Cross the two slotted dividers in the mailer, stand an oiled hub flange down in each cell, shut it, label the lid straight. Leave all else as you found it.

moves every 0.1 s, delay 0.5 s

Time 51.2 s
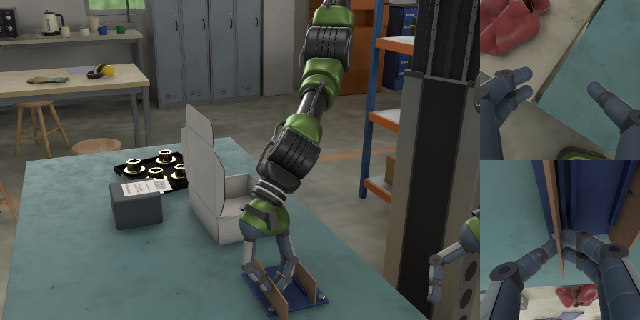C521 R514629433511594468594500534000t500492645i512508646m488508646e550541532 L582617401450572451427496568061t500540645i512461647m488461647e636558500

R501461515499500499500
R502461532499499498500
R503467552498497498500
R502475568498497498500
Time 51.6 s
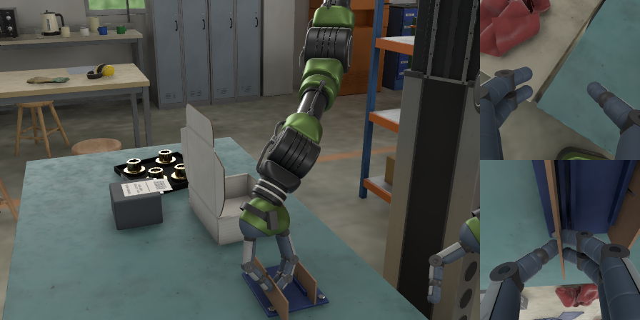C521 R514627433511594468594501534000t500493645i512508646m488508646e551542533 L582617401450572451427496568061t500540645i512461647m488461647e636558500

R499481576499497498500
R495484578499497498500
R492486579500497498500
R490488579500498498500
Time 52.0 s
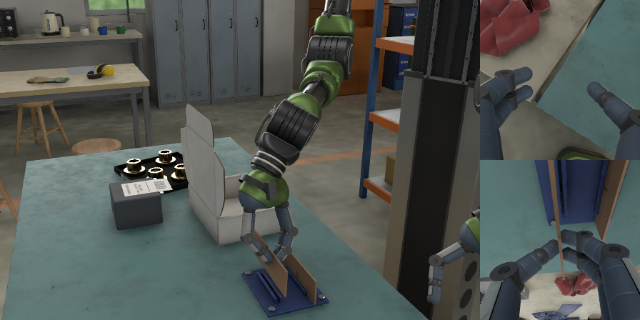C521 R514614442513593467594500535000t500493645i512508646m488508646e554550547 L582617401450572451427495568061t500540645i512461647m488461647e636558500

R489490578500498498500
R486492577501498498500
R484495577
R480501570502499499500
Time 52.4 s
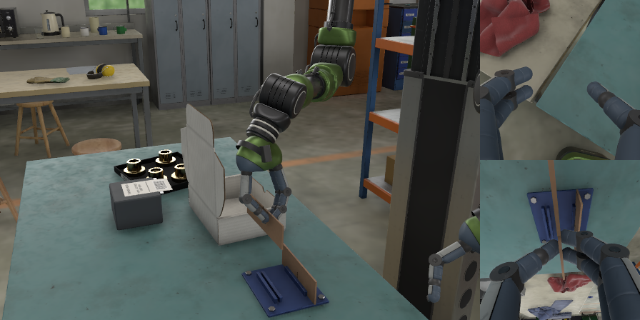C521 R512608468516593466592498538000t500493645i512508646m488508646e561557570 L582617402450572451427496568061t500540645i512461647m488461647e636558500

R477509560503499499500
R476515545504499499500
R478516530504499500500
R485512518
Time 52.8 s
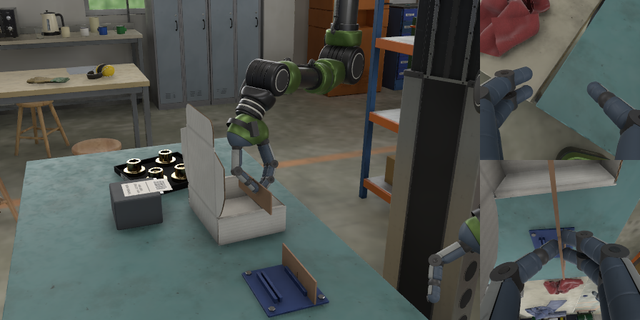C521 R507605494519592466592496540000t500493645i512508646m488508646e570558585 L582617401450572451427496568061t500540645i512461647m488461647e636558500

R492506509
hold
hold
hold
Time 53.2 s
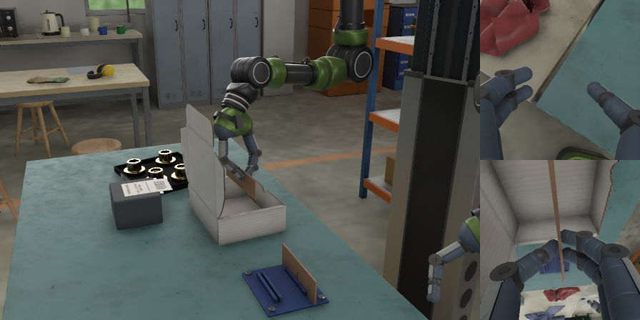C521 R499609512520593470591493541000t500493645i512508646m488508646e574558587 L582617402450572451427496568061t500540645i512461647m488461647e636558500

hold
hold
R500500500
R500506500
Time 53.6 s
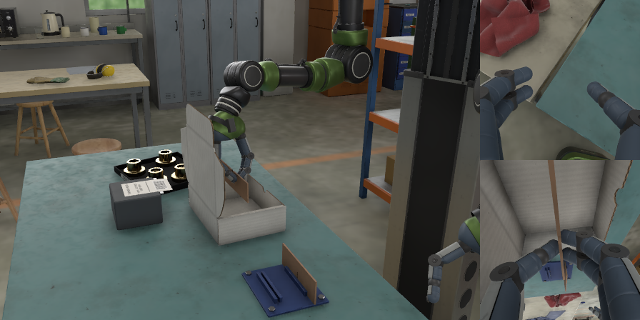C521 R497611514520594471591493541000t500493645i512508646m488508646e573558586 L582617401450572451427496568061t500540645i512461647m488461647e636558500

R501517500
R501528500
R501535500500500501500
R500536500
R500532500
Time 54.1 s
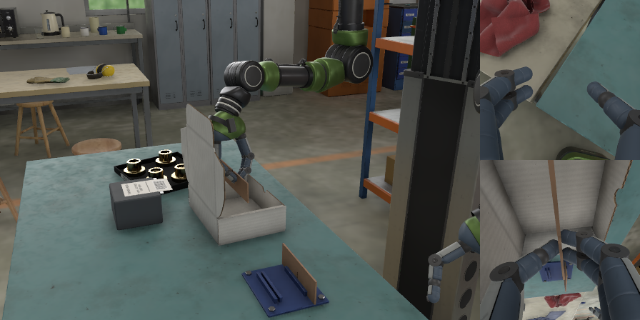C521 R497611514520594471591494541000t500493645i512508646m488508646e573558586 L582617401450572451427496568061t500540645i512461647m488461647e636558500

R501526501
R501519501
R501512501
hold
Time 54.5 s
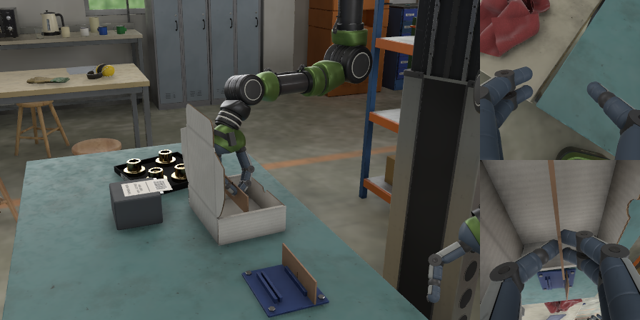C521 R497622513519594471591494541000t500493645i512508646m488508646e572558586 L582617401450572451427496568061t500540645i512461647m488461647e636558500

hold
R501501501
hold
hold
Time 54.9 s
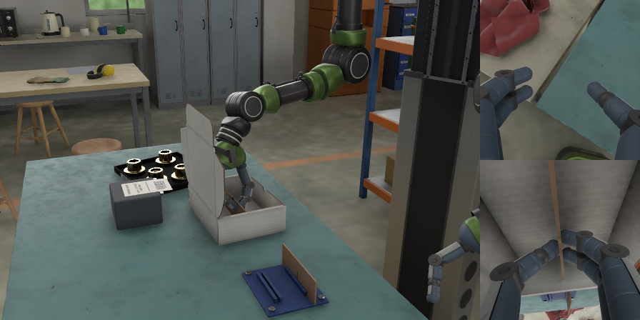C521 R497630513519594471591494541000t500493645i512508646m488508646e572558585 L582617401450572451427496568061t500540645i512461647m488461647e636558500

R500500501
hold
hold
R501500501
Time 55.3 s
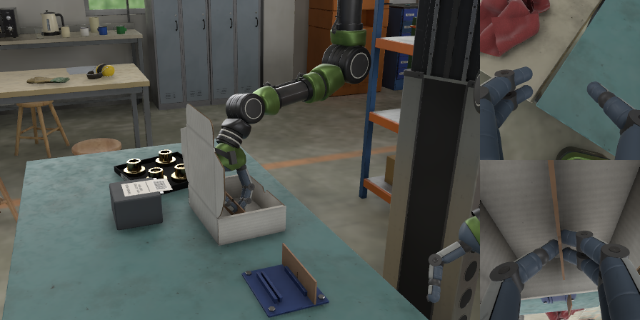C521 R497630513519594471591494541000t500493645i512508646m488508646e571558585 L582617401450572451427496568061t500540645i512461647m488461647e636558500

Rt500506498i500494498m500494498
Rt500501500i500499500m500499500
R501501501t500499500i500501500m500501500
Rt500498500i500502500m500503500
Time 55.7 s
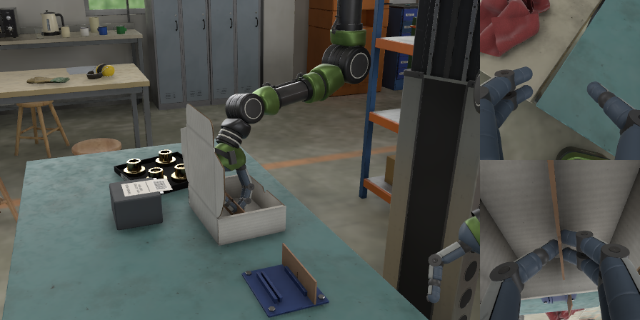C521 R497630513519594471591494541000t500493645i512508646m488508646e571558585 L582617401450572451427496568061t500540645i512461647m488461647e636558500

Rt500497500i500504500m500504500
Rt500493500i500506500m500506500
Rt500489500i500511500m500510500
Rt500490500i500509500
Rm500506500
hold
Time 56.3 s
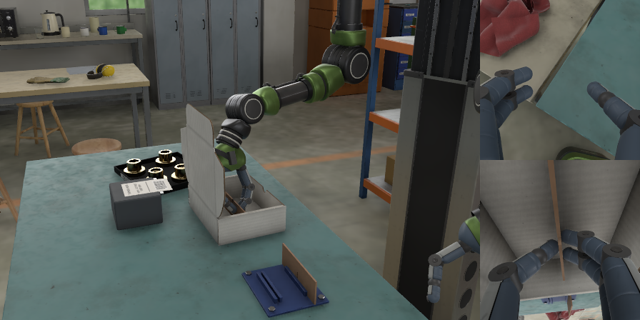C521 R497630513519594471591494541003t500490645i512510647m488511646e571558585 L582617401450572451427496568061t500540645i512461647m488461647e636558500

hold
R501499500
R501498500
R501496501
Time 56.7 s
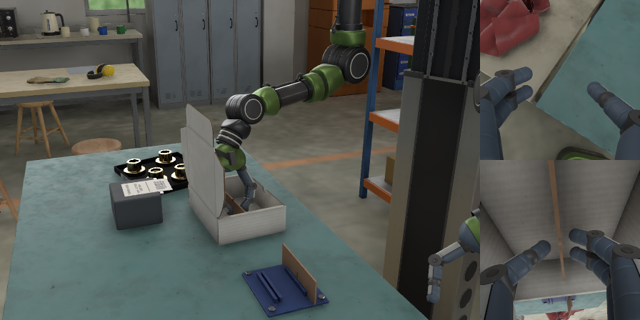C521 R497630513519594471591494541024t500479645i512520647m488520646e571558585 L582617401450572451427496568061t500540645i512461647m488461647e636558500

R501493501
R500489501
R500483501
R500477501
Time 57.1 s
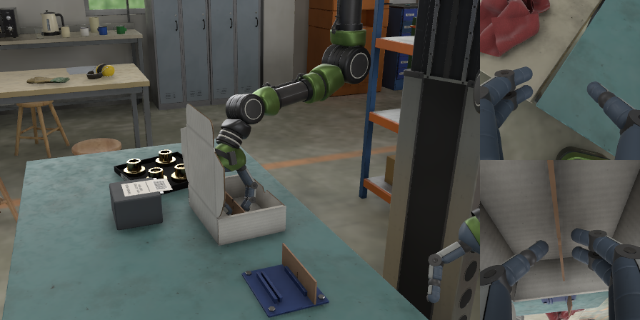C521 R497630513519594471591494541026t500478645i512521647m488521646e571558585 L582617401450572451427496568061t500540645i512461647m488461647e636558500

R501477501
R501484501
hold
hold
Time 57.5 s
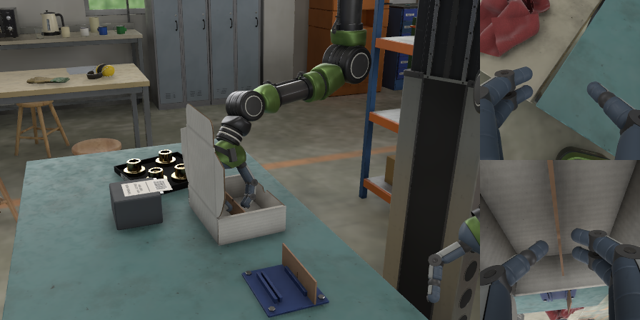C521 R497627513519594471591494541026t500478645i512521647m488521646e572558585 L582617401450572451427496568061t500540645i512461647m488461647e636558500

hold
hold
R507495489
R514490476
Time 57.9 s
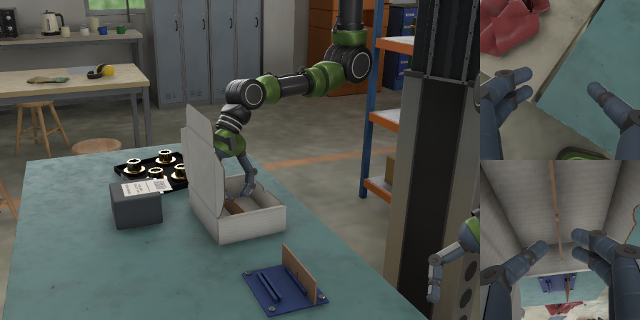C521 R497621513519594471591494541026t500478645i512521647m488521646e573558586 L582617401450572451427496568061t500540645i512461647m488461647e636558500

R523485458499501500500
R530484446497502499500
R534490436493503497500
R535498430489504495500
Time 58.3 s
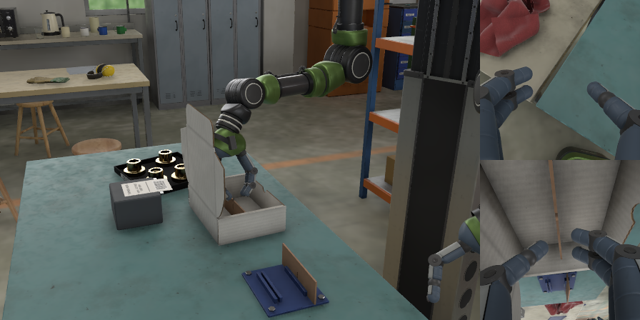C521 R497621513519594471591494541026t500478645i512521647m488521646e573558586 L582617401450572451427496568061t500540645i512461647m488461647e636558500

R535507428486504496500
R533510427486504497500
R530512431487503499500
R526510438489502500500
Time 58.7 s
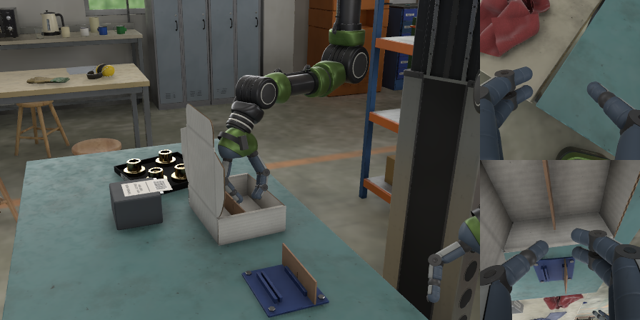C521 R506616496519593468592495539026t500478645i512521647m488521646e570558584 L582617401450572451427496568061t500540645i512461647m488461647e636558500

R521508451491501500500
R515505465494501500500
R509502481
hold
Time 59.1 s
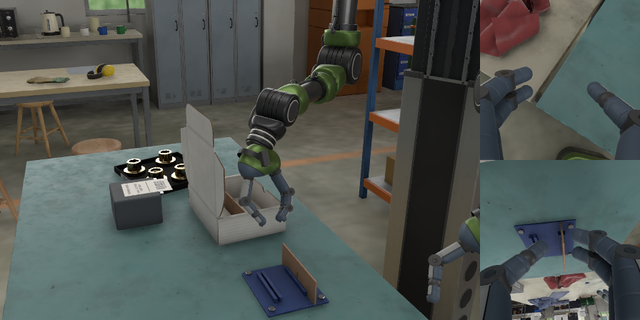C521 R518619470521586454593496536026t500478645i512521647m488521646e565558577 L582617401450572451427496568061t500540645i512461647m488461647e636558500

hold
R500500501499500501500
hold
hold
